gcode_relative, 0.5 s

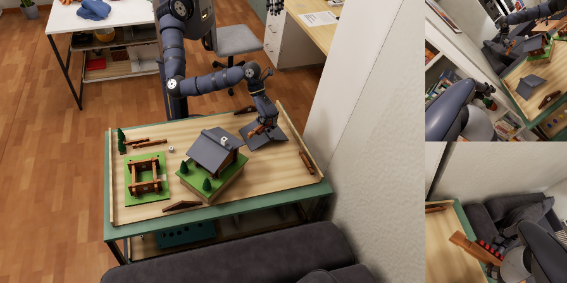R 590 -449 299, -4 -12 -99, 92 -38 1, 21, tips 15 27 125, 24 63 126, 6 63 125, -10 43 56, -22 42 51. L 390 190 454, 13 -22 -97, -48 84 -26, 96, tips 15 12 123, 21 -106 124, 4 -106 125, -13 -107 122, -28 -104 102. Base. Camera 761 -1305 1144, -28 61 -74, 91 42 -1

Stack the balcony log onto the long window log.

T1 G91 G1 X-54.7 Y-19.3 Z5.8 A0.0 B-0.1 C1.1 S5.9
